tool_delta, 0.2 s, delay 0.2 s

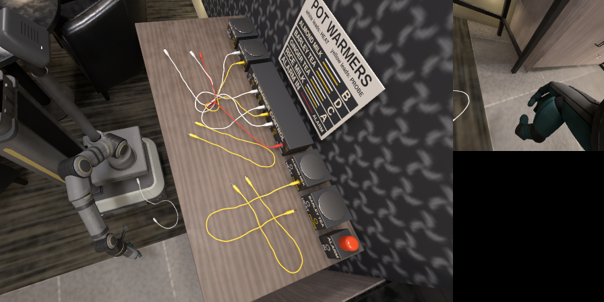R -255 1207 -1, -9 98 20, 74 20 -64, 11, tips 14 23 90, 14 56 91, 6 37 62. Base. Camera 1591, 14 90 41, 99 -16 0

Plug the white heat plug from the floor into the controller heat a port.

R520500539499497485501t500500500i500500500m500500500
